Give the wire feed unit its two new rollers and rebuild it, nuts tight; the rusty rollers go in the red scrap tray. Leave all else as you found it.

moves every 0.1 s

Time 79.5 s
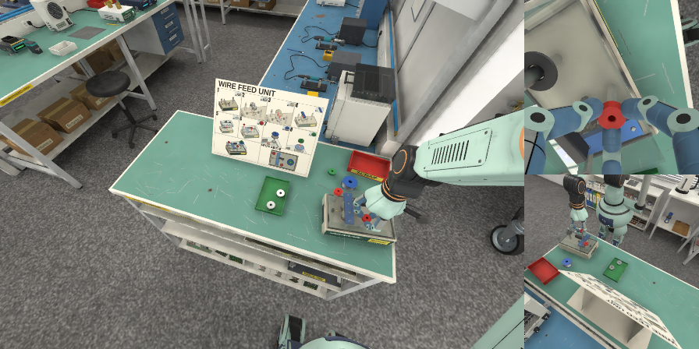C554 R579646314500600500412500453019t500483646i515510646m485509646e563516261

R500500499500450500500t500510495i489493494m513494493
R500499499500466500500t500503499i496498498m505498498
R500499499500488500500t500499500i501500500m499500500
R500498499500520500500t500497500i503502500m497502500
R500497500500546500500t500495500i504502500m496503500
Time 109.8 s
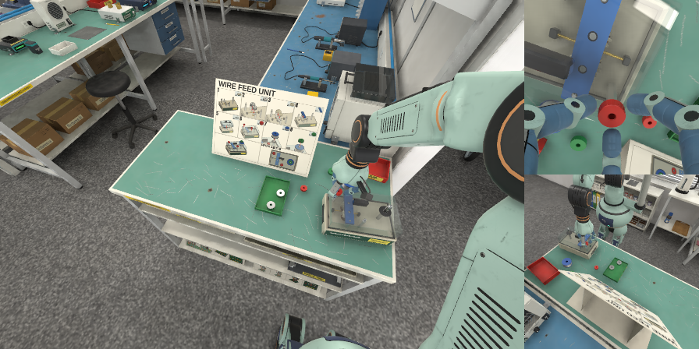C554 R563645338500600500410500544032t500476646i521512647m480512646e558523274

R500500500500559500500
R500500500500559501500m499500500
R500500500500558501500
R500500500500558500500
R500500500499558500500
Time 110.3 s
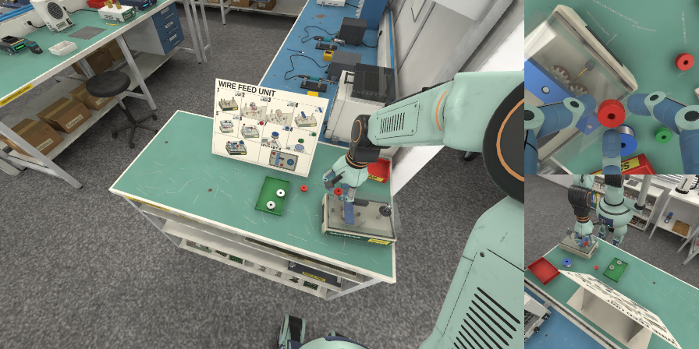C554 R563645338500600500499500600033t500476646i521512647m479512647e558523274

R500500500500559501500
R500500500500559500500
R500500499500559500500
R500500500500559500500
R500500500500559501500
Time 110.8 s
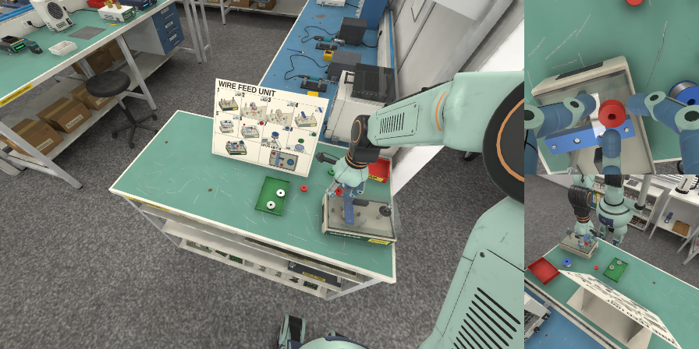C554 R563645338500600500590500544033t500476646i521512647m479512647e558523274

R500500500500559501500
R500501500500559500500
R500502500499558500500t500504501i496497500m504497500
R500502500499558500500
R500501500500554500500t500504500i496497500m505498500
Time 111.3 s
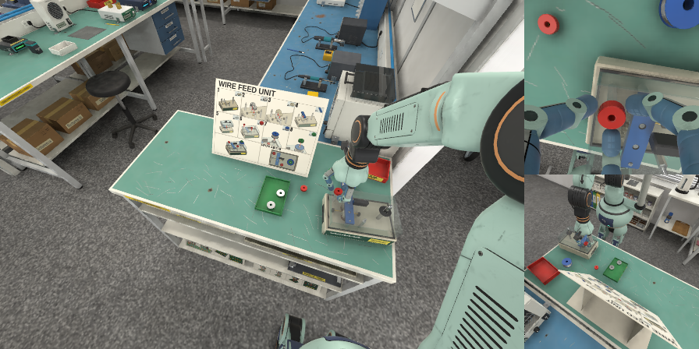C554 R563646338500600500579500439028t500478647i519511647m481511647e558524274

R500501500500534500500t500506500i495498500m505498500
R500500500500512500500t500506500i495498500m505498500
Rt500503500i495498500m505497500
Rt500506496i491495495m509494495
R500501500500495500500t500513492i482490489m517489489
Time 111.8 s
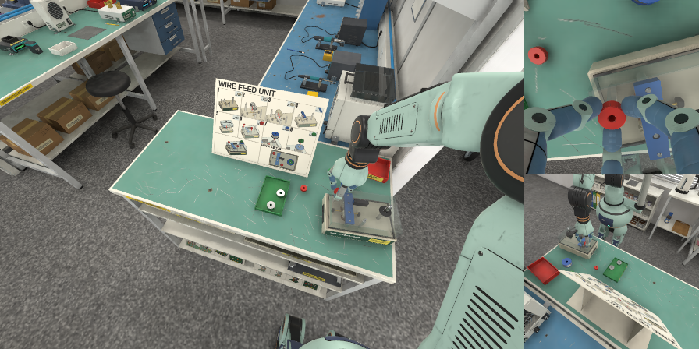C554 R563646338500600500557500418021t500482647i516509648m484509648e558524274

R500501500500475500500t500517490i478488485m521487485
R500500500501453500500t500515492i481489488m519489488
R500499500501443500500t500514493i483489489m518491489
R500499500500442500500t500513494i484489490
R500499500500441500500m518492490
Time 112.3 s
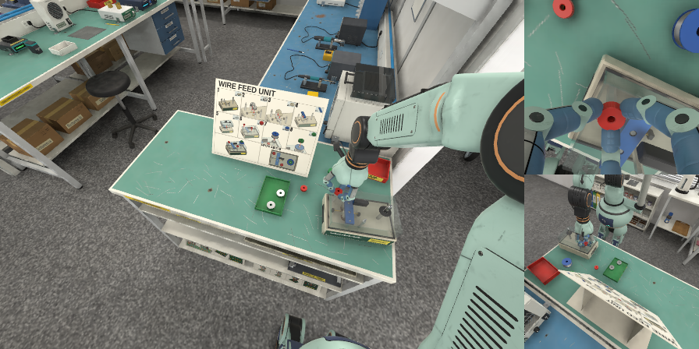C554 R563646338500600500599500485018t500483646i514509646m485508646e558524275

R500499500500441500500i485490490m517492490
R500499500501442500500t500512494i485490491
R500499500501442500500m517492491
R500499500500441500500
R500499500500442499500
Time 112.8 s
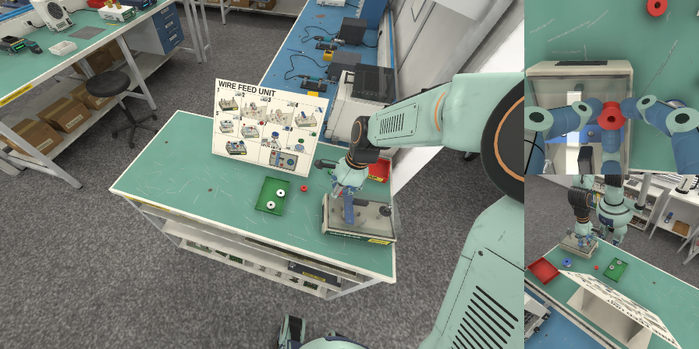C554 R563646338500600500557500582019t500482646i515509646m485508646e558524274

R500499500500441500500
R500499500500441500500
R500499500501442500500
R500499500501441500500
R500499500500441500500
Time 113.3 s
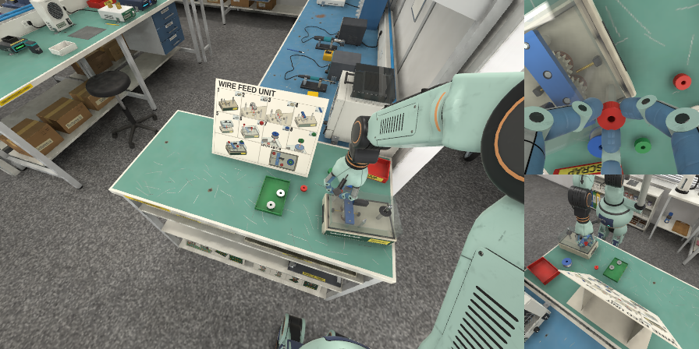C554 R563646338500600500452500588019t500482646i515509646m485508646e558524274

R500499500500441499500
R500499500501442499500i486490492m517493491
R500499500500441500500
R500499500500440500500
R500499500500441500500
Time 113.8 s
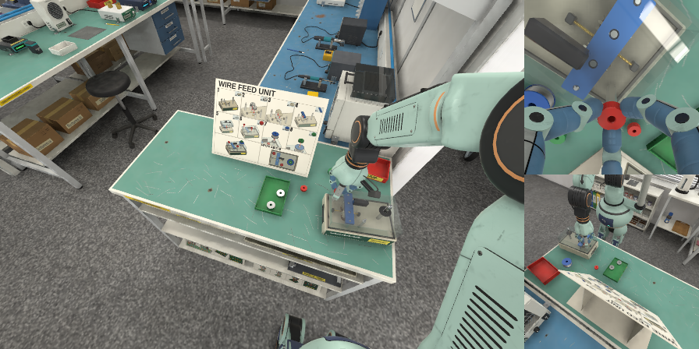C554 R563646338500600500400500495019t500483646i515508646m485509646e558524274

R500499500501441500500
R500499500501442500500
R500499500500445499500
R500499500500450499500t500509496i489492493m512494493
R500499500500467500500t500503499i496497498m504498498
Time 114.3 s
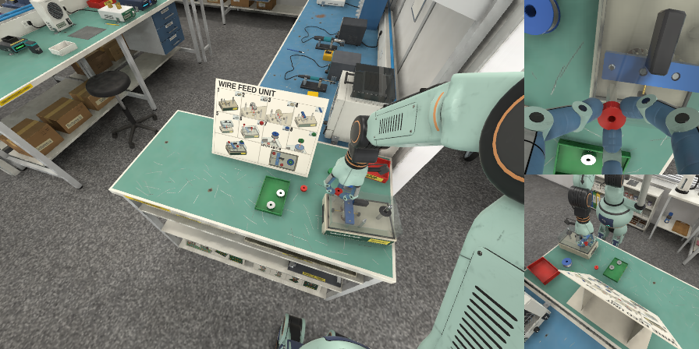C554 R563646338500600500455500411019t500483646i515508646m485509646e558524274

R500499500500489500500t500499500i501500500m499501500
R500498500500520500500t500497500i503501500m497502500
R500497500500545500500t500495500i504502500m496502500
R500498499500557500500
R500499499500559500500t500498500i503502500m497501500
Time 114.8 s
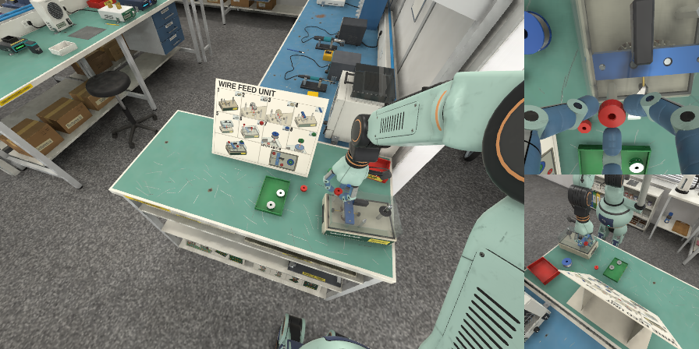C554 R563645338500600500421500438028t500478646i519510647m481511646e558523274

R500500500500559501500t500499500i502502500m498501500
R500500500500559501500t500499500
R500500500499559500500
R500500500499559500500t500499500
R500501500500558500500
